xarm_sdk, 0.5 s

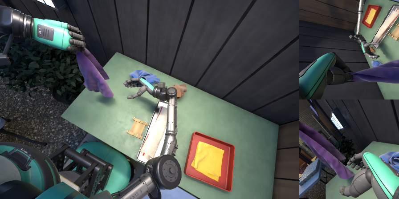R 507 -82 953, -64 70 -31, 74 68 0, 63, tips 15 8 124, 21 86 125, 4 85 125, -13 86 121, -27 88 109. L 475 76 1183, 61 0 -79, -11 99 -8, 0, tips 12 -44 125, 18 -52 126, 3 -50 127, -13 -47 121, -27 -49 109. Base. Camera 238 -305 1560, 41 15 -90, 45 -89 5
right.set_servo_cartesian([507.4, -82.3, 953.5, -179.6, -72.1, 132.1])
right.set_gripper_position(557)
right.move_thumb(14.8, 7.7, 124.5)
right.move_index(21.2, 85.8, 125.4)
right.move_middle(3.7, 85.5, 125.4)
right.move_ring(-12.8, 86.0, 121.4)
right.move_little(-27.0, 88.2, 109.0)
left.set_servo_cartesian([475.2, 76.0, 1183.3, -173.9, 37.3, -170.1])
left.set_gripper_position(0)
left.move_thumb(12.0, -43.6, 125.0)
left.move_index(17.9, -51.8, 125.8)
left.move_middle(3.0, -50.2, 126.6)
left.move_ring(-12.8, -47.0, 121.1)
left.move_little(-27.1, -49.1, 108.7)
base.move(0.0, 0.0, 0.0)

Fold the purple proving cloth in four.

right.set_servo_cartesian([507.4, -82.2, 953.5, -179.6, -72.1, 132.1])
right.set_gripper_position(553)
right.move_thumb(15.2, 6.9, 124.7)
left.set_servo_cartesian([476.5, 76.2, 1183.2, -176.2, 41.9, -168.3])
left.move_thumb(17.5, -69.3, 114.5)
left.move_index(19.5, -36.3, 119.2)
left.move_middle(4.4, -41.1, 121.4)
left.move_little(-27.0, -49.0, 108.7)
base.move(0.1, -0.1, 0.0)
